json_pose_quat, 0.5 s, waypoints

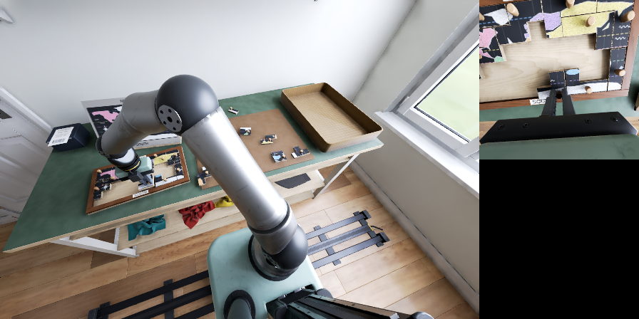R 419 394 49, 0 0 -100, 5 -100 0, 11. Base. Camera 3 128 630, 57 -18 -80, -30 -95 0
{"arm": {"position": [0.419, 0.394, 0.049], "rotation": [0.001, 1.000, 0.026, 0.000], "gripper": 0.011}, "base": [0.000, 0.000, 0.000]}

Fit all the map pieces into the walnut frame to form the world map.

{"arm": {"position": [0.418, 0.393, 0.042], "rotation": [0.001, 1.000, 0.022, 0.001], "gripper": 0.000}}
